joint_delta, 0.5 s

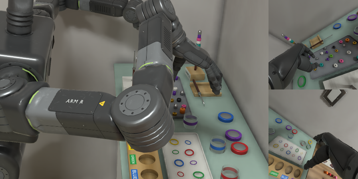R joints 112 35 -72 114 -106 101 -106, 471 -98 1054, 0 0 -100, 100 0 0, 96, tips 15 -12 123, 21 106 124, 4 106 125, -13 107 122, -28 104 102. L joints 106 88 -101 110 77 -51 32, 474 423 866, 0 -12 -99, -100 -5 0, 9, tips 15 -29 125, 16 -64 126, 6 -43 74, -10 -40 66, -21 -39 59. Torso joints 203. Base. Camera 235 -1071 1584, 8 87 -48, 100 -7 4

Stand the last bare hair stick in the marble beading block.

R498500499501499499501500 L531332428486260371635499t500500500i500500500m500500500r500500500l500500500 T501 B500500500
